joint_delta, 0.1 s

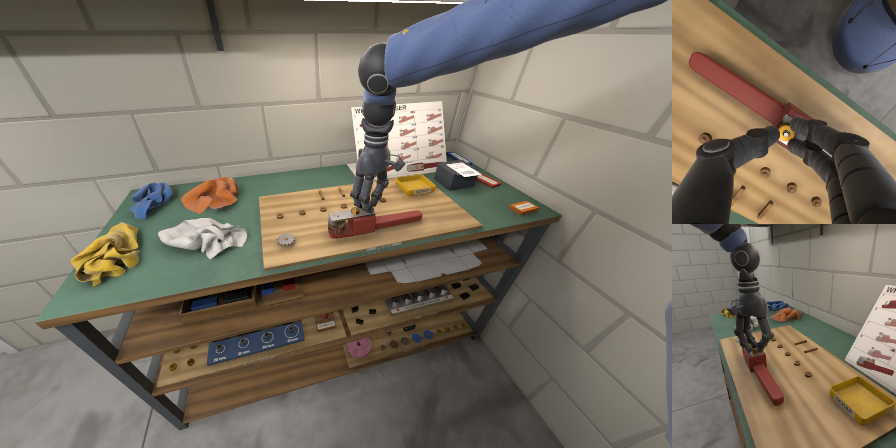R joints 131 29 -131 105 -63 29 30, 767 -192 104, 1 0 -100, -64 77 -1, 10, tips 0 -17 176, 15 16 177, -15 15 177. Torso joints 521. Camera 142 -15 510, 79 -9 -60, -12 -99 0

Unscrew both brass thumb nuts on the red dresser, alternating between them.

R515489473501530511258490t500503499i500498499m500498499
